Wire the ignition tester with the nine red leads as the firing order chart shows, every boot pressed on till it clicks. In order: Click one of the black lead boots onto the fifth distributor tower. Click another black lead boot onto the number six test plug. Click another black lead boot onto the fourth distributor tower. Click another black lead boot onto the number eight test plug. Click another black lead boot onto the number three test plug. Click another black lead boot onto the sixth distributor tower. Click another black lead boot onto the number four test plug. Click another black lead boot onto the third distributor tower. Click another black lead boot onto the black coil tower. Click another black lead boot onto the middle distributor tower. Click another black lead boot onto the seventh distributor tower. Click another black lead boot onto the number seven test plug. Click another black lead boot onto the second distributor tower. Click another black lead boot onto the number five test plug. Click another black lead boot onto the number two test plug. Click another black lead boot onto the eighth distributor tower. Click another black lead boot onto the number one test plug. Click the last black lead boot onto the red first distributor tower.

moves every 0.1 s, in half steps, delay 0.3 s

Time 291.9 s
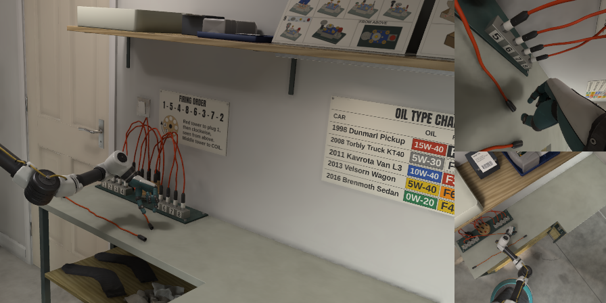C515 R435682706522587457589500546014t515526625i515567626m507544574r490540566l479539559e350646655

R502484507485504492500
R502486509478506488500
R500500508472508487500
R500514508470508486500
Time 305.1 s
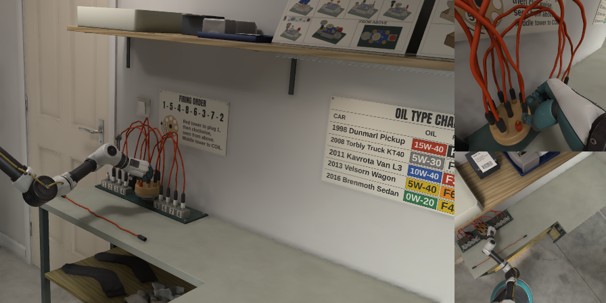C515 R422667766519576562598487486012t515527625i515566625m506542573r490541564l479540557e339659678

R403494469497476503500
R391508499497472503500
R386516518497470505500
R388518525495466505500
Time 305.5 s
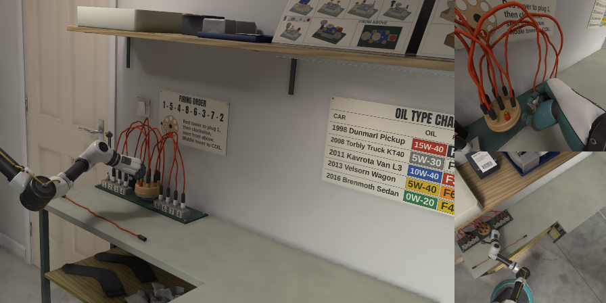C515 R413662753516576563599487492014t515527625i515568626m506543574r490540566l478540559e346651655

R390518526495464505500
R392518526495462505500
R392518528495462505500
R392516528497462503500
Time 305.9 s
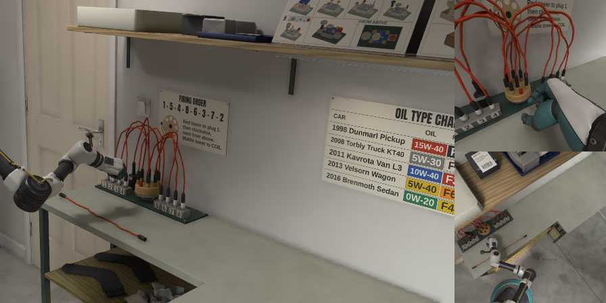C515 R391664754501578563599489511014t515527624i515568626m506543574r490540566l478540559e345650645

R389516529497462503500
R390518528495464505500
R389518529495464505500
R392518528495466505500
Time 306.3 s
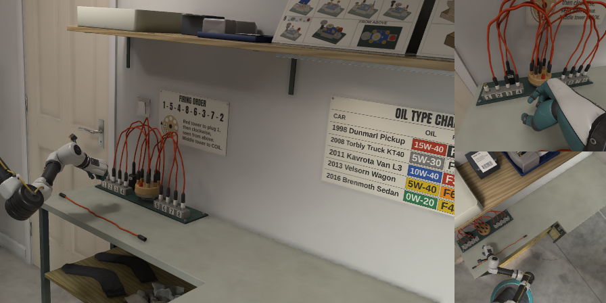C515 R369669759484580558593492536014t515527624i515568626m506543574r490540566l478540559e337659647

R391522530497468503500
R397530531497472503500
R415548532497476503500
R438560534498480501500
